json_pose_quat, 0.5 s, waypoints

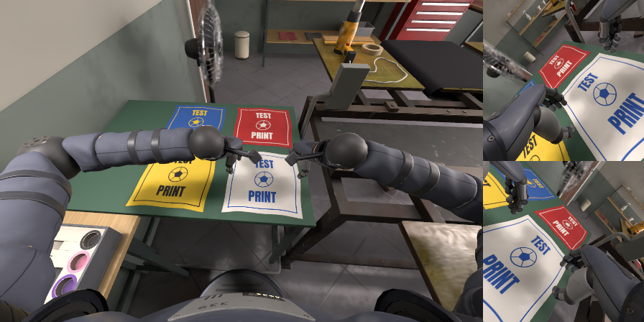R 463 -178 93, 0 0 -100, 99 17 0, 45, tips 15 17 124, 21 76 126, 4 77 125, -12 77 122, -27 80 109. L 479 23 92, 0 0 -100, -94 33 0, 44, tips 15 -17 124, 21 -76 125, 4 -77 126, -12 -78 122, -28 -80 109. Base. Head 0 52. Camera 125 0 560, 62 0 -79, 0 -100 0
{"right": {"position": [0.463, -0.178, 0.093], "rotation": [0.002, 0.643, 0.766, -0.001], "gripper": 0.045, "thumb": [0.015, 0.017, 0.124], "index": [0.021, 0.076, 0.126], "middle": [0.004, 0.077, 0.125], "ring": [-0.012, 0.077, 0.122], "little": [-0.027, 0.080, 0.109]}, "left": {"position": [0.479, 0.023, 0.092], "rotation": [0.001, 0.577, -0.817, 0.000], "gripper": 0.044, "thumb": [0.015, -0.017, 0.124], "index": [0.021, -0.076, 0.125], "middle": [0.004, -0.077, 0.126], "ring": [-0.012, -0.078, 0.122], "little": [-0.028, -0.080, 0.109]}, "base": [0.000, 0.000, 0.000], "head": [0.000, 0.907]}

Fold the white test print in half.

{"right": {"position": [0.463, -0.177, 0.015], "rotation": [0.007, 0.643, 0.766, 0.007], "little": [-0.028, 0.080, 0.109]}, "left": {"position": [0.480, 0.024, 0.014], "rotation": [-0.003, 0.577, -0.817, 0.007], "little": [-0.027, -0.080, 0.109]}, "head": [-0.003, 0.907]}
